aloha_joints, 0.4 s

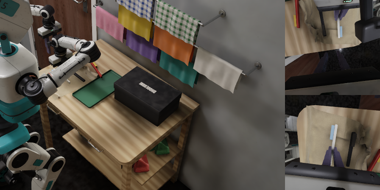R joints 107 7 -110 102 104 -69 3, 373 22 29, 0 0 -100, 100 -7 0, 10. L joints 93 44 -83 110 95 -99 -24, 425 181 109, 1 0 -100, -100 1 -1, 39. Torso joints 280. Base. Camera -542 -1353 1480, 55 46 -70, 69 -72 7
[1.631, 0.773, -1.440, 1.915, 1.664, -1.719, -0.426, 0.30, 1.870, 0.122, -1.928, 1.773, 1.816, -1.208, 0.047, 0.08, 0.280, 0.000, 0.000, 0.000]

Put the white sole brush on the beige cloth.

[1.631, 0.773, -1.440, 1.915, 1.664, -1.719, -0.426, 0.30, 1.852, 0.114, -1.941, 1.773, 1.794, -1.192, 0.059, 0.00, 0.280, 0.000, 0.000, 0.000]
